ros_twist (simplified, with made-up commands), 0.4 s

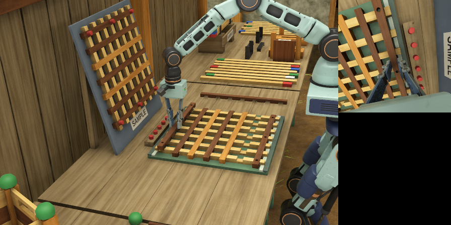R 600 210 64, 0 0 -100, 100 0 0, 21. Base. Camera 7 1740 873, 34 -84 -42, -94 -35 -6

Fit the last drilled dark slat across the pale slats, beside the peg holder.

twist: {linear: {x: 0.000, y: -0.001, z: -0.025}, angular: {x: -0.01, y: 0.01, z: 0.00}}
gripper: {position: 0.011}
cmd_vel: {linear: {x: 0.000, y: 0.000}, angular: {z: 0.000}}
